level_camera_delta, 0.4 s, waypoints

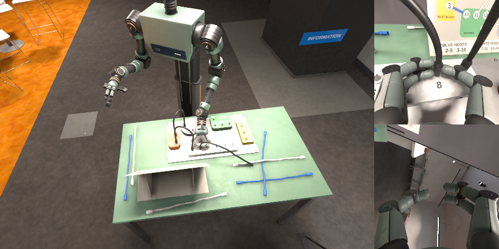R -458 767 773, 1 1 -100, 40 -92 -1, 23, tips 0 -20 129, 12 19 131, -12 20 131. L 44 1129 697, -6 38 -92, -100 -1 6, 11, tips 0 16 130, 12 -12 131, -12 -12 131. Base. Camera 1188, -3 78 62, 100 4 0

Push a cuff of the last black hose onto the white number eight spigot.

R500500500500500500501t500500500i500500500m500500500 L500498500500500500513t500507500i500492500m500492500 B500500500
